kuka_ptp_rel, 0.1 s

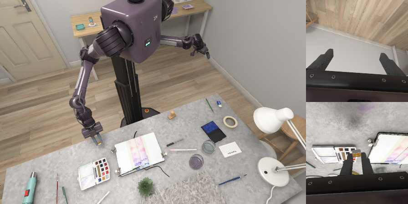R joints -56 -10 56 101 -42 -12 22, 51 -495 855, 44 -24 -86, 48 88 0, 19. L joints -31 7 25 121 25 -69 31, 304 518 979, 23 52 -82, -94 34 -4, 110. Torso joints 900. Base. Camera 560 -644 1776, -34 51 -79, 84 54 -1

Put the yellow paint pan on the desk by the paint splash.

R: PTP_REL {A1 -0.09, A2 -0.62, A3 -1.59, A4 0.33, A5 3.43, A6 -0.95, A7 2.29}
R: GRIP(15.1)
L: PTP_REL {A1 0.02, A2 -0.06, A3 0.02, A4 -0.08, A5 -0.05, A6 0.09, A7 0.00}
